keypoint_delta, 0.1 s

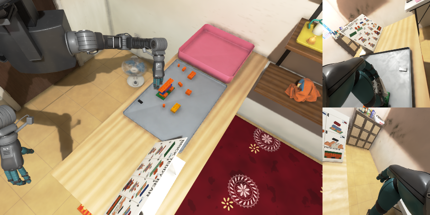R -470 770 220, 0 100 0, 21 0 -98, 96, tips 15 -12 123, 21 106 124, 4 106 125, -13 107 122. L 17 885 765, 0 100 1, -7 -1 100, 42, tips 15 -16 124, 23 -73 125, 7 -73 125, -10 -42 56. Base. Camera 1781, 5 83 55, 100 -5 0

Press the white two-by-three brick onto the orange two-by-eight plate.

R500500500 L526495504486500480514500518t503467491i499517496m499517495r500499500
